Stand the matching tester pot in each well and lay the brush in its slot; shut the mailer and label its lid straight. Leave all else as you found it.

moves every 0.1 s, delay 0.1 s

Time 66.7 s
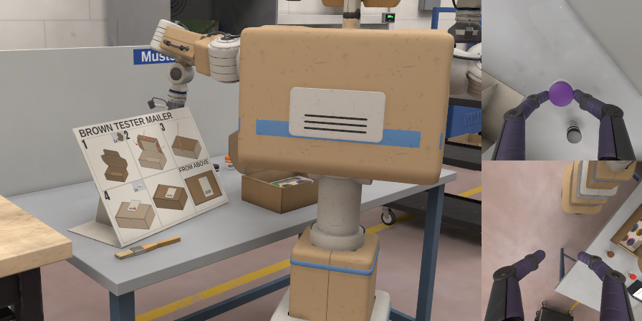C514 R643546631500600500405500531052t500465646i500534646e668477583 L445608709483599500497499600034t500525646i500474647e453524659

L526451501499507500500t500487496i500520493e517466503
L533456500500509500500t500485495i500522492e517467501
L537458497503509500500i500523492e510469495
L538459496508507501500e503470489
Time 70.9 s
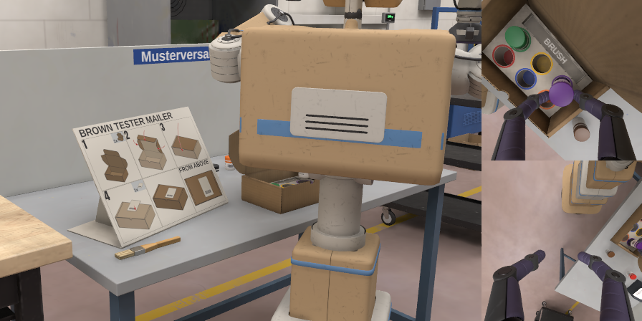C514 R643546631500600500405500531052t500465646i500534646e668477583 L552614681483599500496500600033t500525646i500475646e520515666

hold
hold
L499506499
L499514499e503519503
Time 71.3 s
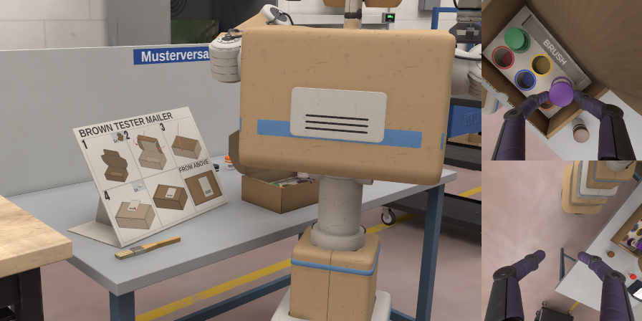C514 R643546631500600500405500531052t500465646i500534646e668477583 L551615682483599500496499600033t500525646i500475646e520515666

L499518499
L499517499
L499516499500500500500
L499515499t500488497i500517495
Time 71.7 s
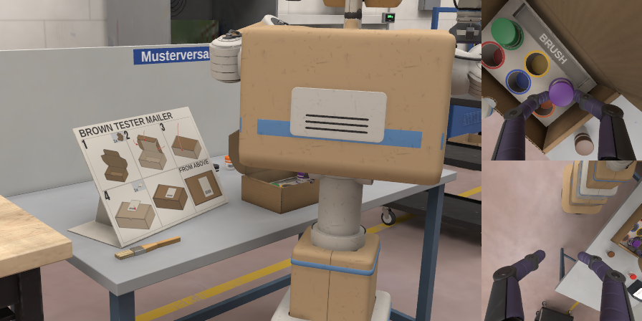C514 R643546631500600500405500531052t500465646i500534646e668477583 L551623682483599499496500600033t500525646i500475646e520521667

L499508499t500496499i500506499
Lt500501500i500499500
Lt500503500i500497500
Lt500503500i500497500
hold
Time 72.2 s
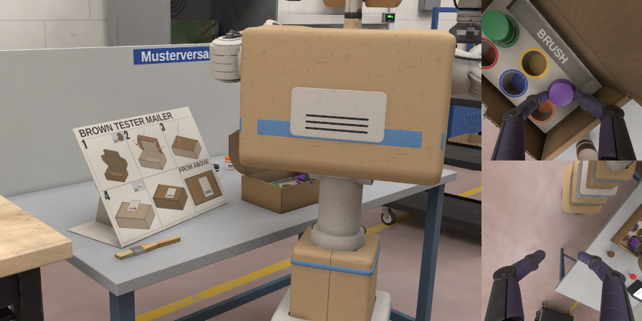C514 R643546631500600500405500531052t500465646i500534646e668477583 L551626681483599499496500600038t500527646i500472646e521525667

Lt500502500
Li500499500
Li500499500
Lt500501500
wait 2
L499497499
L499489499
L499479499t500504500i500495500
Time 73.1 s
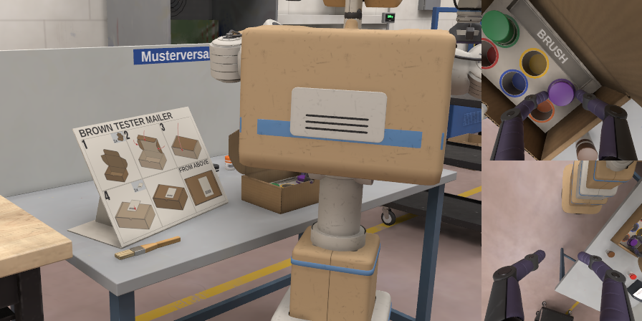C514 R643546631500600500405500531052t500465646i500534646e668477583 L551625681483599499496500600043t500530646i500471646e521524667

L499468499
L501461498t500495500i500505500
L512470493t500497500i500502500
L523484487t500495499i500508499
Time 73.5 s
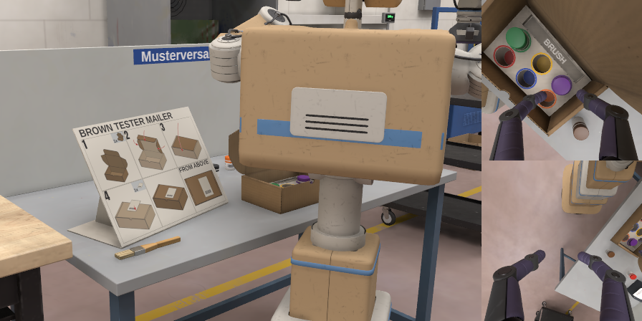C514 R643546631500600500405500531052t500465646i500534646e668477583 L552612681483599500496499600044t500530646i500470646e519516667

L524493486t500496500i500504500
L519497489t500496500i500504500
L510499493t500496501i500504501
Lt500496500i500504500
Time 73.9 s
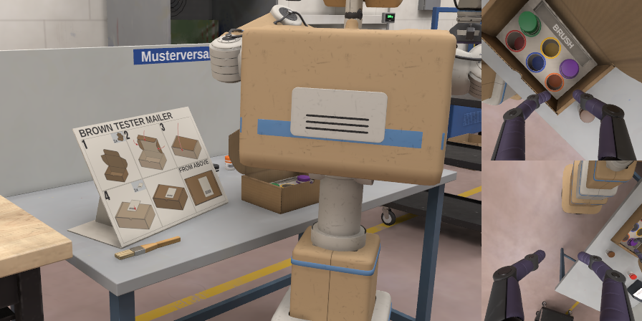C514 R643546631500600500405500531052t500465646i500534646e668477583 L562609676483598499496500600034t500525646i500475646e527515663

Lt500497499i500505499
Lt500490497i500514496
Lt500497499i500504499
Lt500493498i500510497 B500499503
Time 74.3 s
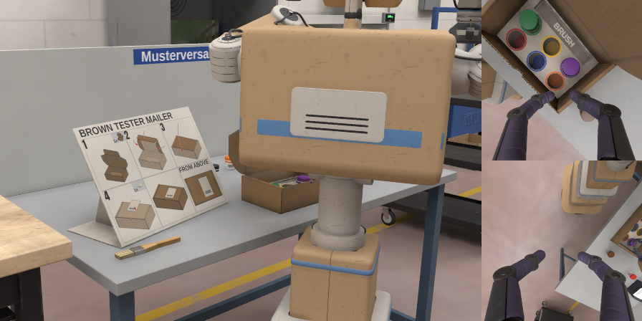C514 R643546631500600500405500531052t500465646i500534646e668477583 L562609676483599499496500600017t500518644i500484645e528515662

Lt500504502i500494502 B501496508
B501494513
B502492519
B503490525
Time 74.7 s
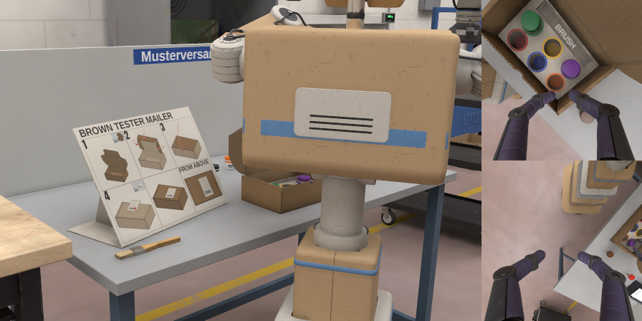C514 R643546634500600500404500528052t500465646i500534646e669477585 L561609676483599499493500600022t500520646i500481646e527515662

B503487531
B503485536
B504483541
B505480546
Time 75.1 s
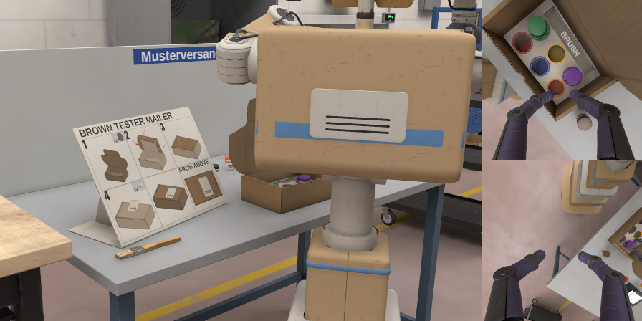C514 R643546641500600500402500519052t500465646i500534646e673477595 L556609675483599497483500599025t500521646i500479646e525515658

B505478550
B506477556
B506476559
B507474563
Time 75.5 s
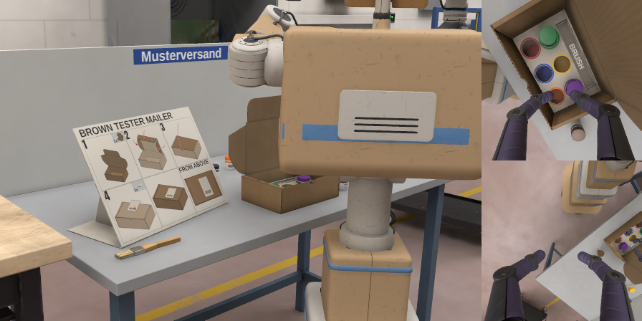C514 R641546653500600500400500502052t500465646i500534646e678477612 L550609673484599494467500595025t500521646i500479646e521515651

B508472567
B508470571
B508469574
B508468577
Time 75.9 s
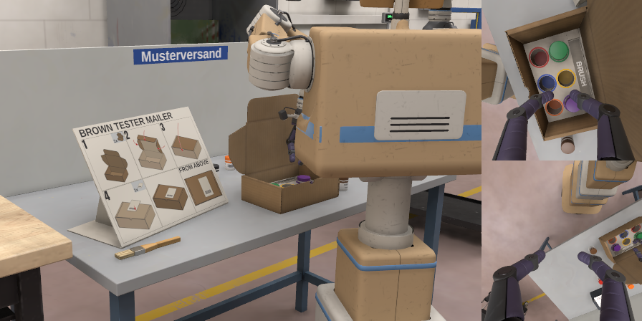C514 R635546668500600500402500482052t500465646i500534646e680477635 L542609669485599491448500586025t500521646i500479646e519515642

B509467578
B510466582
B510466583
B510465584
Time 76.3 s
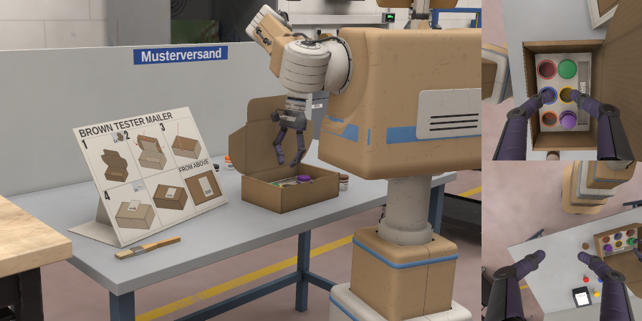C514 R625546684500600500409500458052t500465646i500534646e677477662 L534609662488599488429500571025t500521646i500479646e518515630

B509465584
B510464586
B510465584
B510465584
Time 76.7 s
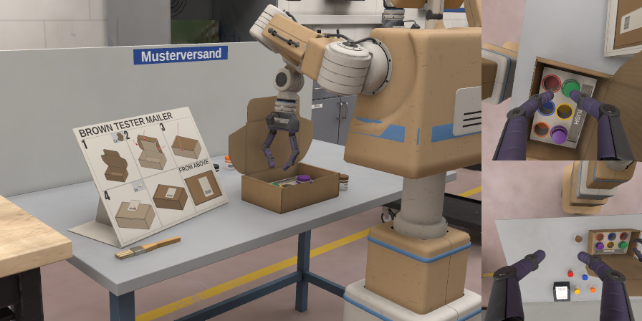C514 R610546697500600500423500437052t500465646i500534646e666477689 L529609653491599485414500550025t500521646i500479646e521515618

B510464586
B510465584
B509467580
B509467581
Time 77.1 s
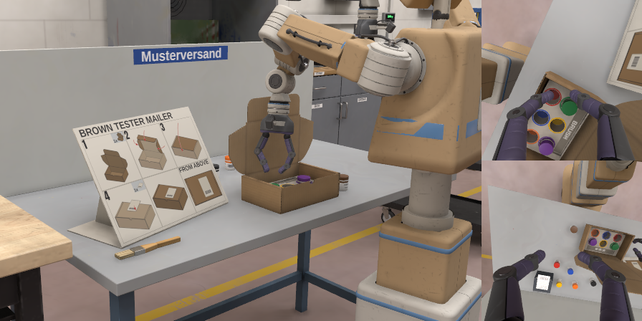C514 R592546706500600500442500419052t500465646i500534646e649477712 L525609642495599484404500526025t500521646i500479646e527515607

B509469576
B508469574
B508469572
B508471569
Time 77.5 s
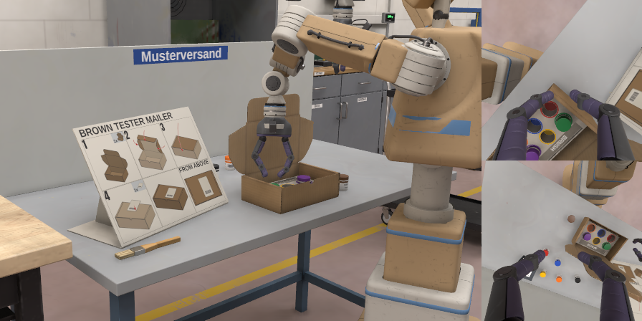C514 R575546710500600500462500407052t500465646i500534646e628477729 L524609632499599483400500503025t500521646i500479646e534515598

B507474564
L500499498 B506475561
B506475558
B506477553
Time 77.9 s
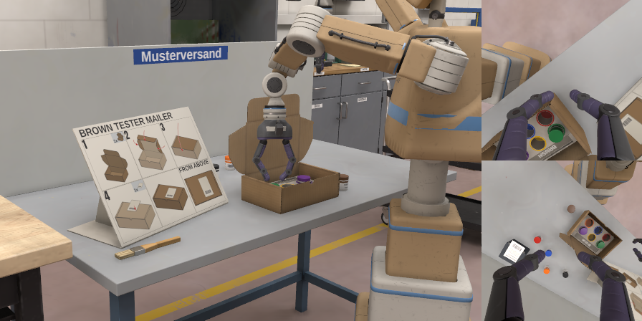C514 R560546710500600500481500402052t500465646i500534646e607477739 L525609624503599483401500484025t500521646i500479646e542515592

B505481546
B504482543
B504484538
B503487532
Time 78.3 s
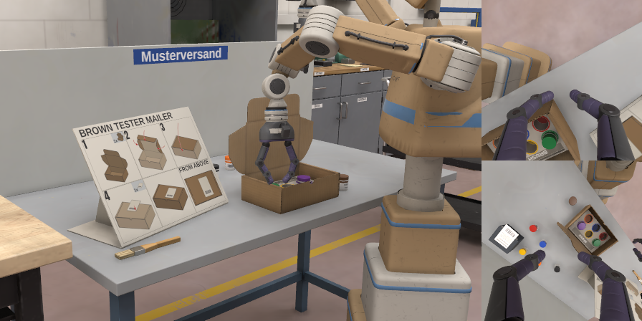C514 R549546708500600500495500400052t500465646i500534646e591477745 L527609618505599484405500470025t500521646i500479646e549515589

B503488527
B502491521
B501494516
B501496510
